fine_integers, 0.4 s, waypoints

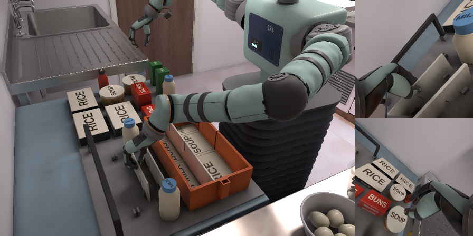R 461 -283 250, 0 0 -100, 100 -9 0, 19, tips 13 24 105, 18 55 105, 3 55 105. L 597 182 76, 0 0 -100, -100 -5 0, 0, tips 13 -34 104, 18 -44 105, 4 -44 104. Base. Camera 678 752 649, -27 -76 -59, -94 33 0
46146,-28273,25020,23140,21209,46,1903,1293,2377,10457,1779,5548,10503,315,5533,10488,59749,18197,7556,22712,-21681,18,0,1335,-3397,10358,1768,-4376,10531,415,-4378,10441,0,0,0

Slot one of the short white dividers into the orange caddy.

46111,-28287,25036,23139,21207,53,1947,1290,2384,10457,1776,5544,10504,317,5537,10485,59648,18225,9903,22703,-21683,17,0,2035,-7378,7292,1468,-1272,8433,446,-2976,9541,0,0,0
